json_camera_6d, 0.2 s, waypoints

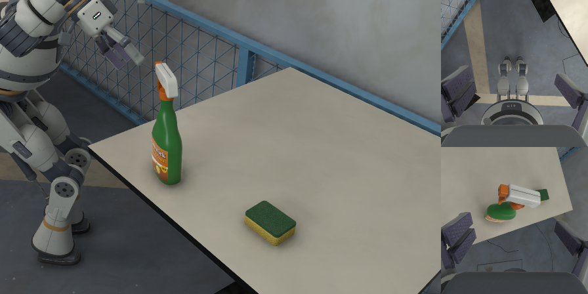R -182 -175 1033, 61 70 38, 41 13 -90, 120. L -218 -430 1404, -6 82 57, 1 57 -82, 120. Camera 732, 6 -82 -57
{"right": {"position": [-0.182, -0.175, 1.033], "rotation": [0.678, -0.705, 0.208, 0.411, 0.129, -0.903], "gripper": 0.120}, "left": {"position": [-0.218, -0.430, 1.404], "rotation": [0.998, 0.048, 0.041, 0.006, 0.568, -0.823], "gripper": 0.120}}

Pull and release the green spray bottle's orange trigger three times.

{"done": true}
